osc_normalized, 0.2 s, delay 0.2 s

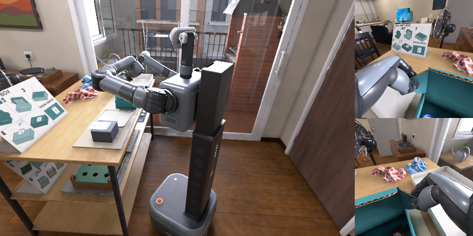R 722 -264 183, 8 55 -83, 97 -22 -5, 0, tips 17 38 124, 24 53 125, 6 54 124, -13 49 122. L 595 -22 179, 52 -14 -84, -33 -94 -4, 0, tips 17 -37 123, 24 -52 125, 6 -53 124, -13 -48 121. Base. Camera -350 802 679, 41 -75 -52, -87 -50 4

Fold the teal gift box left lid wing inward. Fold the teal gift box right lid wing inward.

[-0.036, 0.017, -0.006, 0.078, 0.116, -0.174, 0.99, 0.000, 0.000, 0.000, 0.000, 0.000, 0.000, 0.000, 0.000, 0.000, 0.000, 0.000, 0.000, -0.004, -0.038, 0.000, -0.109, -0.002, 0.198, 1.00, 0.000, 0.000, 0.000, 0.000, 0.000, 0.000, 0.000, 0.000, 0.000, 0.000, 0.000, 0.000, 0.000, 0.000, 0.000]
